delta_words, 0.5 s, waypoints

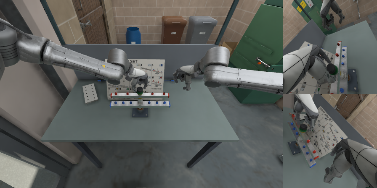R 214 418 484, 0 100 1, -47 0 88, 28, tips 15 20 122, 17 82 123, 6 47 80, -11 43 71. L -7 450 493, -2 100 -1, -83 -2 -56, 29, tips 13 -19 134, 16 -82 135, 7 -47 80, -11 -43 71. Base. Head -1 45. Camera 662, 0 71 71, 100 0 0

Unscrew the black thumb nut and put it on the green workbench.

R right 1 open 1t500499500i500500500m500500500r500500501 L up 2 away 2 cw 37t500499500i500500500m500500500r500500500 B500500501
